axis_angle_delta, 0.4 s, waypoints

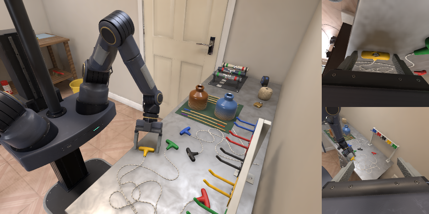R 245 -245 474, 74 56 -38, 68 -63 38, 110. L 432 115 16, 25 -57 -78, 91 41 0, 88. Base. Camera 777 -297 601, -46 69 -56, 83 56 2

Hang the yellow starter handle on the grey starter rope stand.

right position: 0.0 0.0 0.0
left position: 0.0 0.0 0.0; rotation: -0.41 -0.91 0.02 0.1; gripper: 4.8
base: 0.0 0.0 0.0
